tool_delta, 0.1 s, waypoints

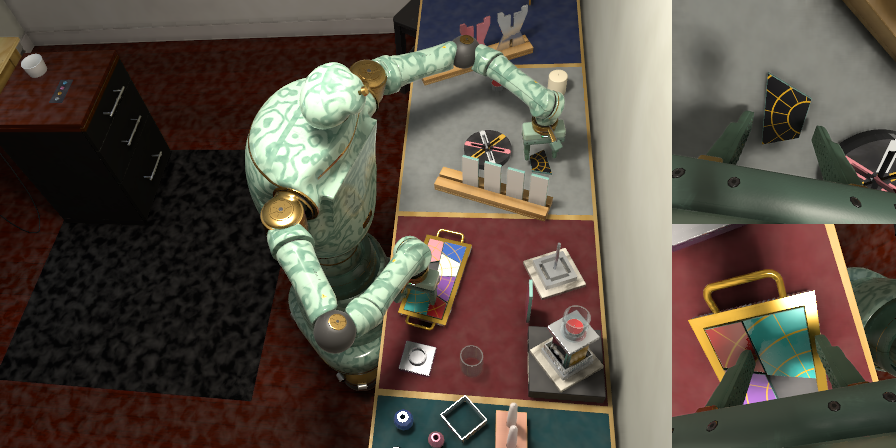R -47 1601 873, 1 100 0, -93 1 36, 68. L 337 1594 1303, -1 100 1, -100 -1 3, 66. Base. Camera 1635, -14 81 57, 99 17 0

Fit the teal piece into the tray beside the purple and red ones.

R500500499500500500497 L500499519 B500500500
